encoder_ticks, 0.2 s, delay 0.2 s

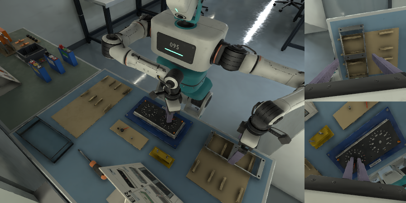R joints 98 -7 -96 94 97 -82 142, 325 114 60, 1 1 -100, -68 -73 -1, 14. L joints 106 103 -102 128 -90 95 -63, 280 438 68, 0 0 -100, 100 3 0, 128. Torso joints 297. Base. Camera 755 340 748, -52 -40 -76, -61 79 1
3163,1969,950,3112,3152,1117,3668,14,3253,3222,892,3506,1019,3132,1334,128,297,0,0,2048

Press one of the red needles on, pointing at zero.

3151,1968,939,3112,3140,1126,3670,0,3252,3222,892,3506,1019,3132,1334,128,297,0,0,2048
